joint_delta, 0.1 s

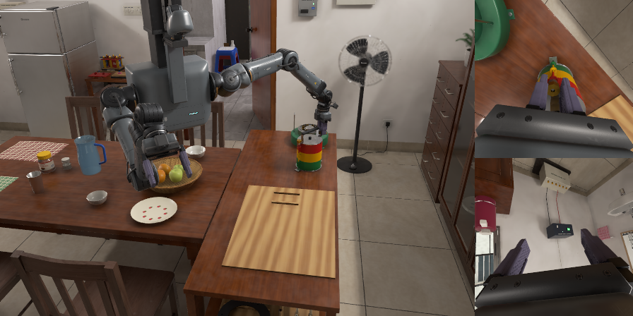R joints 49 -3 2 103 -16 -101 13, 674 -224 567, 78 0 -62, 0 100 0, 94. L joints 32 105 -124 59 1 44 -14, -48 849 189, 0 0 -100, 99 -11 0, 25. Torso joints 509. Base. Camera 1670 -490 1144, -80 38 -46, 44 90 -3

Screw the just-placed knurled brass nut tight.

R500500500500500500500500 L411487532502581496311475 B500500500
